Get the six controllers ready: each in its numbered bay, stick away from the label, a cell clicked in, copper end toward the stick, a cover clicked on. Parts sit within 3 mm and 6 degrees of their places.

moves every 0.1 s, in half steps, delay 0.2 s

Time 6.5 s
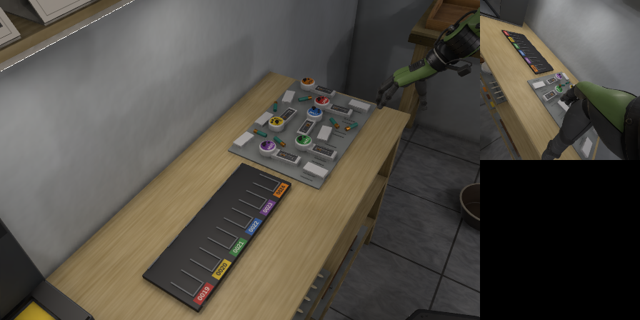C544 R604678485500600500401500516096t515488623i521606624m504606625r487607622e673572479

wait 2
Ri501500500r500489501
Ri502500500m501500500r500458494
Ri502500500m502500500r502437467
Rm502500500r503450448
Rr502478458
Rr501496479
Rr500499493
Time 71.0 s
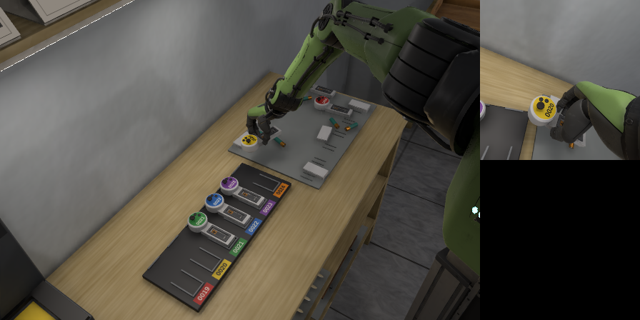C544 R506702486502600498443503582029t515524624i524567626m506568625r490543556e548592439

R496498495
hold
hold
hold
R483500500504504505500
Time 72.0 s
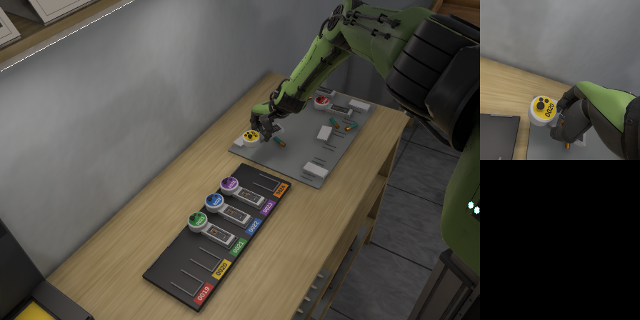C544 R503702488494600504451494587029t515524624i524567626m506568625r490543556e550596439

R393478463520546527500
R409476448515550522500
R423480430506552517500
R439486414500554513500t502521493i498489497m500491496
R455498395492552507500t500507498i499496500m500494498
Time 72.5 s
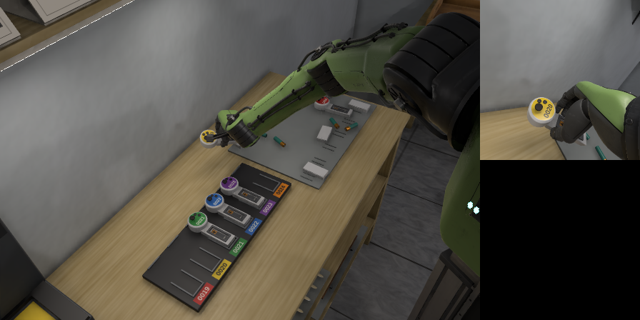C544 R473698481477593529492468595025t515526624i524564625m506568625r490543556e541613429

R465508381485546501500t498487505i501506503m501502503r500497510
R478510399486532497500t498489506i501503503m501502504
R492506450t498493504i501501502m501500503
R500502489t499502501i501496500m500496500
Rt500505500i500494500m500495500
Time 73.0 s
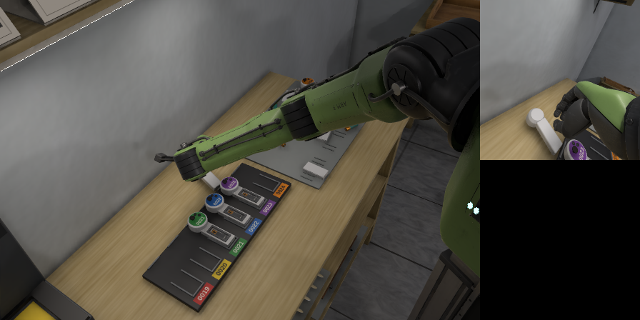C544 R462698454486594531534475591009t516536623i523559625m506561625r490540563e527627413

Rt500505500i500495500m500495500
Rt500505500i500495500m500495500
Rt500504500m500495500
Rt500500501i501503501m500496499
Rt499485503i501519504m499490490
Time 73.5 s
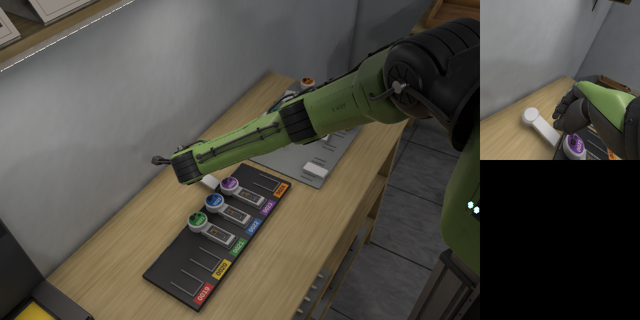C544 R462698453487594530535476590000t515540624i524552626m506554625r490540566e526628412

Rt499468503i498535503m498486471
Rt501459500i495543499m498491458
Rt502468497i493530496m500501463
Rt501477496i495520495m502505480
Rt500486496i495511496
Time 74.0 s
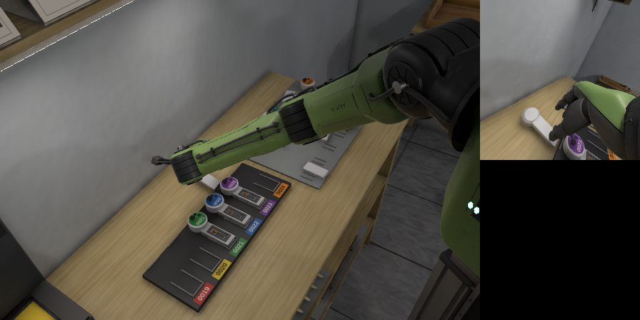C544 R462698453487594530535476590034t514512628i523585629m504538596r490540566e526628412

Rm501502498
Rt500497499
Rt500499500
hold
hold
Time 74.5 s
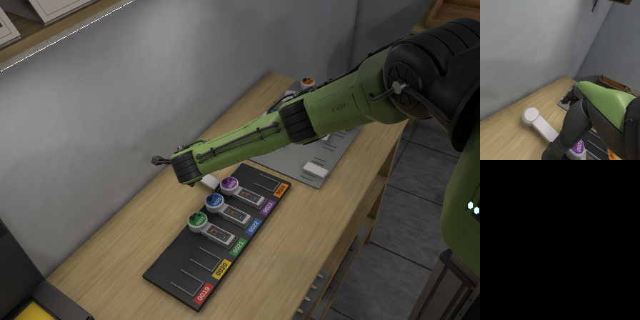C544 R462698453487594530535476590069t515488623i515601625m506544575r490540566e526628412

hold
Rt500502501i503504499m500496499r500497499
Rt501505501i505504499m500499502r500501505
Rt502509502i505501500m500502505r499501505
Rt501504501i504500500m499502505r499501505
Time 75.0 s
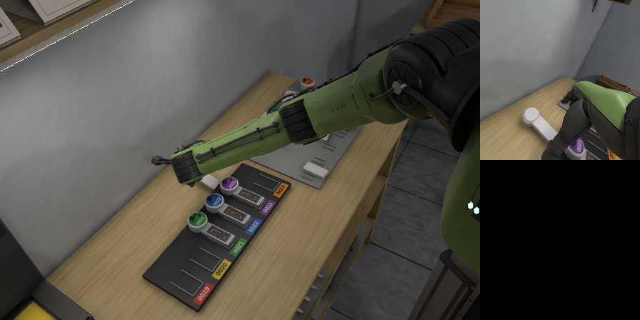C544 R462698453487594530535476590069t515488623i516602625m506543575r490539566e526628412

Rt500497500i502501500m499502505r499501505
Rt500497500m499502505r499501505
Rm500502505r499501505
Rt501506501i501500500m500503505r500502505
Ri500499500m500503505r500502505
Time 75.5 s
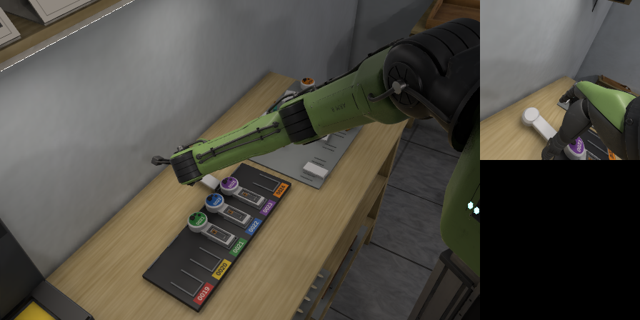C544 R462698453487594530535476590067t516491624i522602626m505545583r489541575e526628412

Rt501508501m500503505r500502505
Rt501509501i500497501m500503505r500503505
Rt501510500i500495501m500504505r500503505
Rt501509500i500496501m500504505r500503505 B500500499
Rt501508499i500499500m500504505r500503505 B500500489
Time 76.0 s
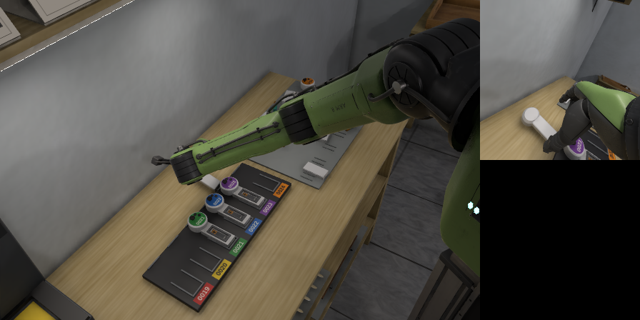C544 R462698453487594530535476590059t518501626i522601626m505549590r488543582e526628412

Rt501507499i500498500m500504505r500504505 B500500474
R503500501t501506499i500498500m500505505r500504505 B500500463
Ri500497500m500505505r500504505 B500500465
Ri500497500m500505504r500504505 B500500479
Ri500496500m500505504r500505504
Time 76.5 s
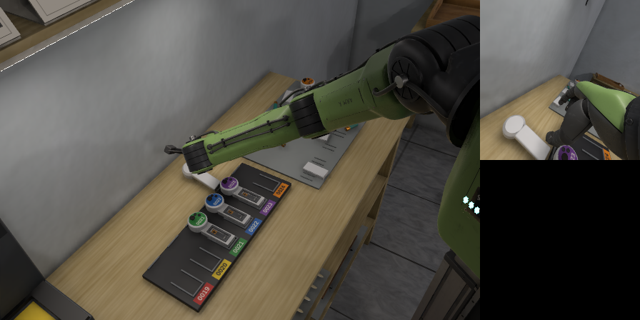C544 R470698461489594531541476588046t520514625i522595627m505556598r488549590e532628416

R496498495i500496500m500506504r500505504
Ri499496500m500506504r500505504
Ri499496500m500506504r500505504
Ri500497500m500506503r500505504
Ri500497500m500507503r500506504
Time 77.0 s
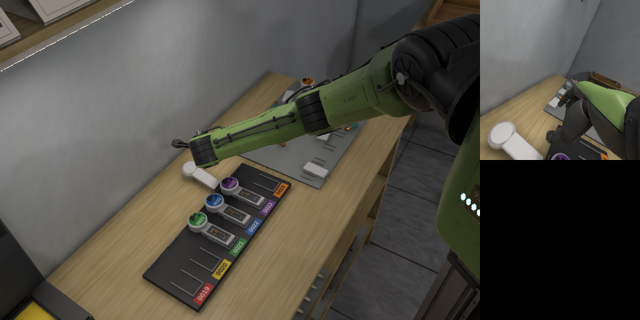C544 R475698465490594532544476586046t520516625i521588627m505565606r488557598e535628418

Rm500507503r500506503
Ri500498499m500507503r499506503
Rm499507503r499506503
Rm499503501r500502501
R495490498500502500500i500498500m500503501r500502501
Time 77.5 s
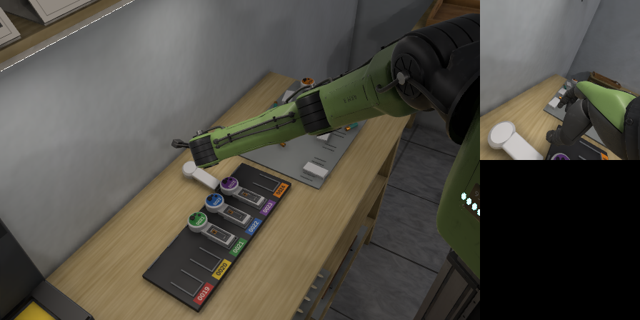C544 R475698465490594532544476587050t520516625i521584626m505576611r488566604e535628418

R487478494502504499500m500503501r500502501
R473454491504508501500i500498500
R464432488504514501500m500503501r500502501
R462416484504518501500m500503501r500502501
R463408481504520501500i500499500r500502501
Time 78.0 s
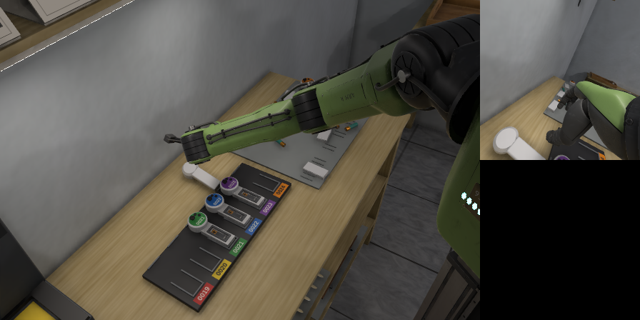C544 R471691464491594534548474584051t520515625i521582626m504581613r488570606e533626418

R472414482503518501500m500503501r500502501
R479426484502516499500m500503501r500503501
R488444490502512499500
R493466492m500503500r500503501
R499484496500504500500m500503500r500503501
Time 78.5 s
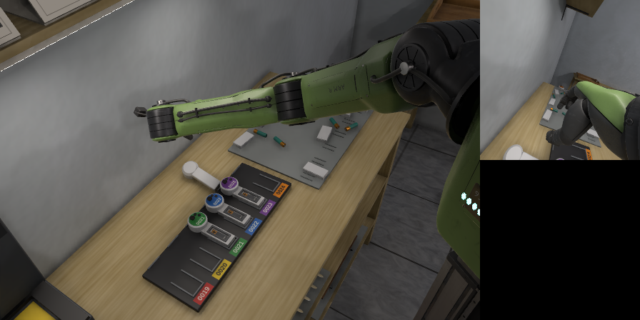C544 R463671460496593537560472575053t520515625i521581626m504585614r488573607e523621418

R500494500500502500500
Rm500503500r500503501
Rm500503500
Rm500503500r500503501
R501504497m500503500r500503501
R501514497m500503500e500516500
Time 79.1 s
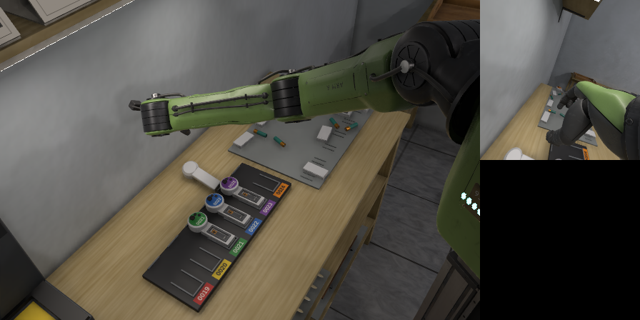C544 R462666459498593538563472573055t520515625i521581626m504590614r488578609e521619418

R500530500m500503500r500503501e500532500
R498542501m500503500e500542500
R498550501r500503500e499546498
R500556500r499503500e501548497
R499548498e499546498
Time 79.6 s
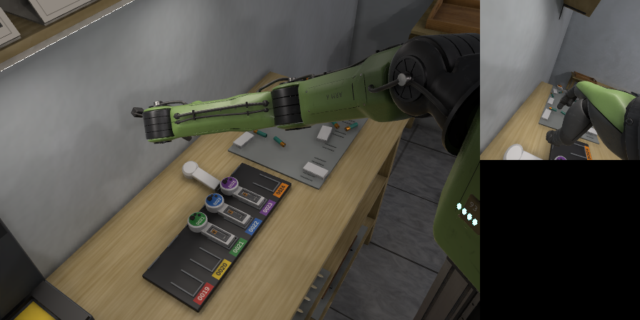C544 R463672459497593538563472573058t520515625i521581626m504595614r488582610e521625418

R499544498m500501501r500503500e500544500
R499544498r500503500e500544500
R500546500r500503500e500544500
R500546500m500501501r500503500e500544500
R499544498r500503500e500544500
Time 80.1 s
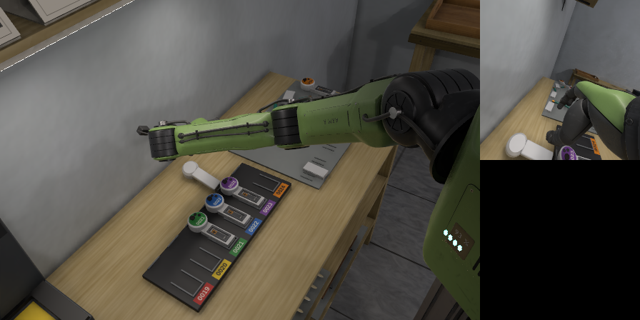C544 R463686459497593537563473573059t520515625i521581626m504597615r487586610e521638418

R499544498r500503500e500544500
R500540500m500501500r500503500e500542500
R500530500r500503500e499538503
R500516500r500503500e499524503
Rr500503500
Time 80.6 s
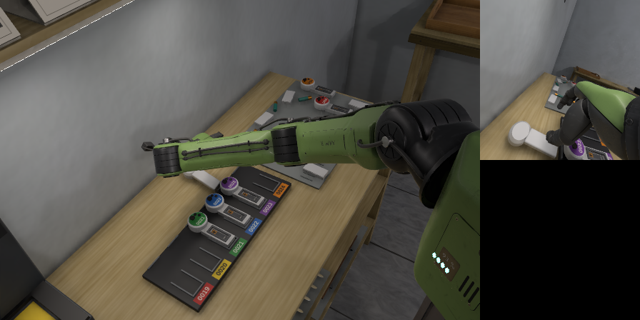C544 R463698459497593537563472573059t520515625i521581626m504598616r487591610e521651418

R500500500
Rr500502500
hold
hold
R504508499
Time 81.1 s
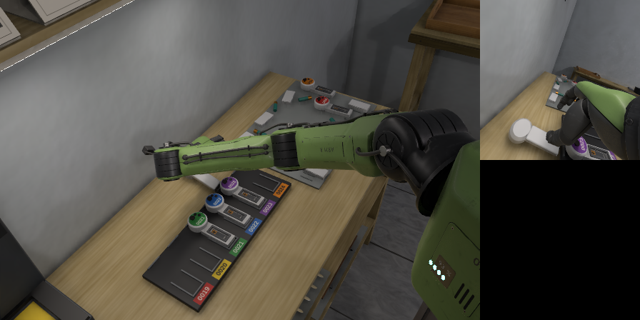C544 R463700459497593538563472573060t520515625i521581626m504599616r487595610e521653418

R506518500
R513536500501500502500
R515552501499498503500
R515564501497496503500
R513564502496496506500
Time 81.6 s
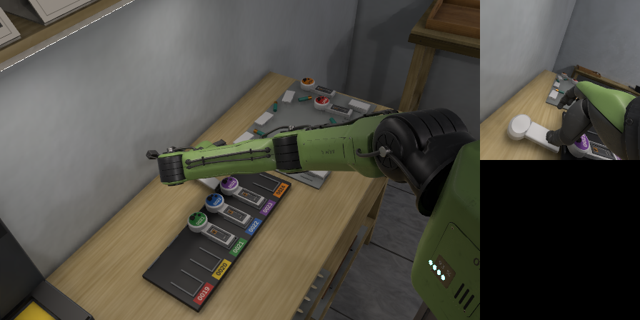C544 R464706459497593537563473573060t520515625i521581626m504599616r487596610e522655417

R509558501495498504500
R503550501493498505500
R499536498
R499522498496500501500
R500510500
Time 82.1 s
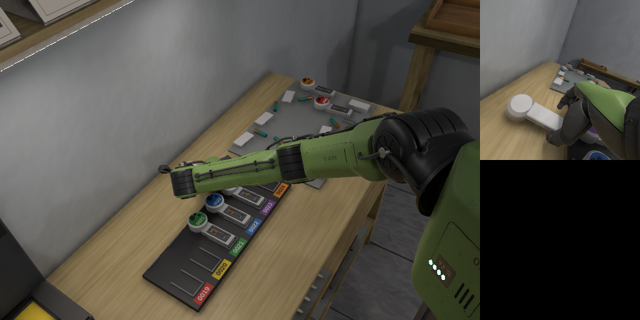C544 R466720459493594534562478576060t520515625i521581626m504599616r487596610e525660414

R500504500
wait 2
Rt500505500i500497500
Rt500506500
Rt500506500i500497500
Rt500506500i500497500
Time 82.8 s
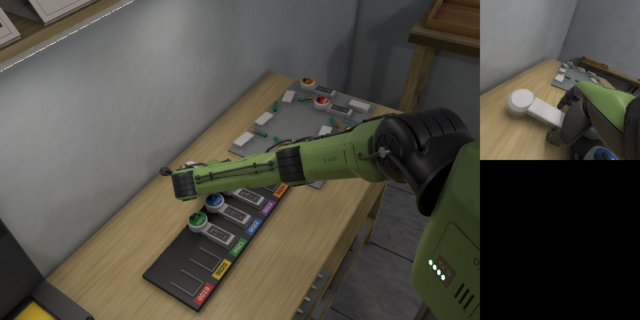C544 R466723459492594532562480576058t520516625i521580626m504599616r487596610e524660413

Rt500506500i500497500
Ri500497500
Ri500497500
Ri500497500
Rt501500500i500497500
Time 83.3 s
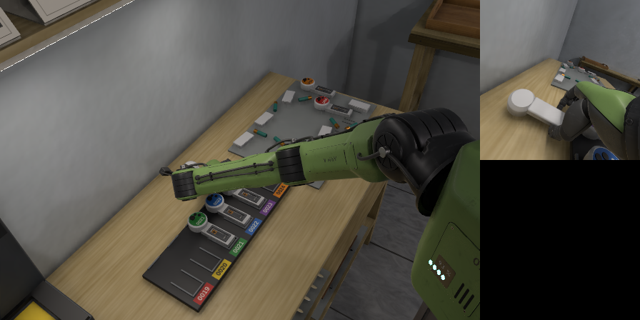C544 R466723459492594532562480576047t520526625i521576626m504599616r487596610e524660413

Rt500499500i500497500
Rt499498500i500497500
Rt498498500
Rt499497500i500501500
Rt501504500i500497500
Rt501505499
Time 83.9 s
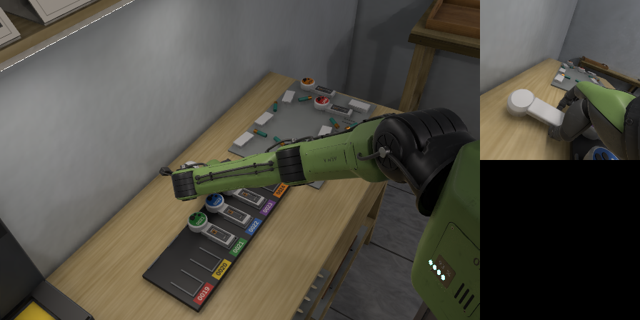C544 R467723459492594532562480576047t519524625i521572626m504599616r487596610e524660413

Rt501505500
Rt500506499i500497499
hold
hold
hold
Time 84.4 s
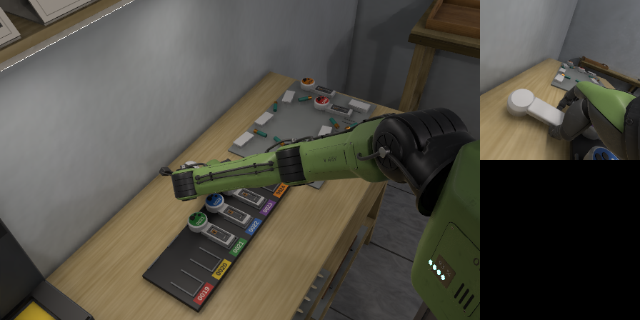C544 R466723459492594532562480576045t520526625i521572626m504599616r487596610e524660413

Ri500496500
hold
hold
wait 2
R498498501499502496500m500501501r500501501
R497494503495506493500
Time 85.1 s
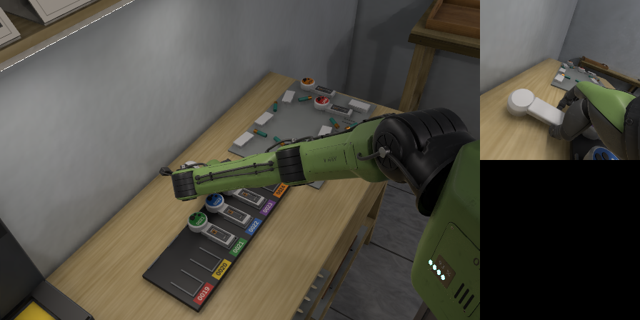C544 R467723459492594532562480576044t519526625i521572627m504599616r487596610e524660413

R495490504488510485500m500501501
R495488504482510479500m500502501r500502501
R493486505477508478500
R494486507474508482500
R496488508469506486500
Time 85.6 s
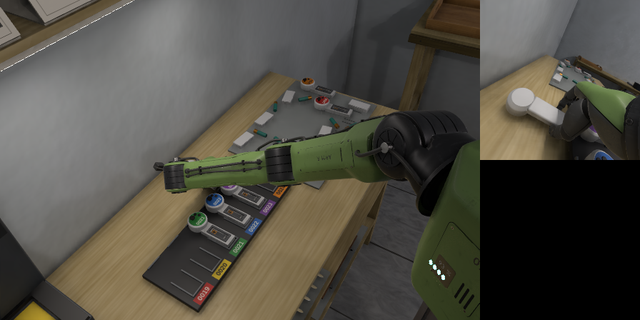C544 R466722460504597524564479574045t519526625i521572627m504600617r487597611e516657410

R498490505467504491500
R499484504470500494500
R499480504473494497500
R498474505482492496500
R497472503492492495500
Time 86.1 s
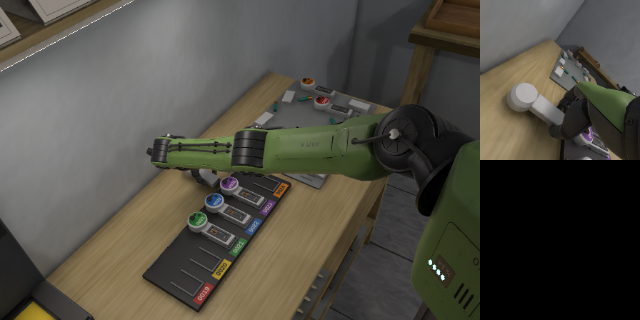C544 R465719460515599498566491575045t519526625i521572627m504601618r487599612e499643406

R496474501496494495500
R497478503498494494500
R497484503499494496500
R498492501
R500496500
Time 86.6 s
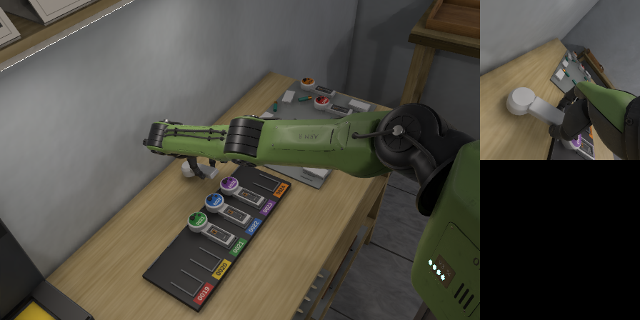C544 R465712461520597487560498580045t519527625i521572627m504601618r487599612e498638407

hold
hold
R500496500499498498500
R498492501
R496486501499494496500
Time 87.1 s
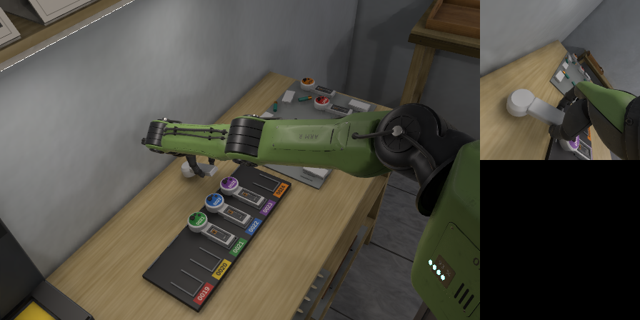C544 R464711461521597487559498581045t519527625i521572627m504601618r487599612e498638408

R494480502498490494500
R495476504498488494500
R495476504498486494500
R496476501497486492500
R494476502497484492500
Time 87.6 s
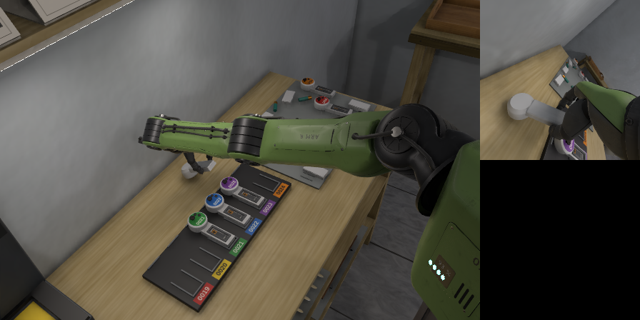C544 R464707462526596488553497585045t519527625i521572627m504601618r487599612e499639409

R495478504498486494500
R497482503501488496500
R498488501501492496500
R499492498499494498500
hold
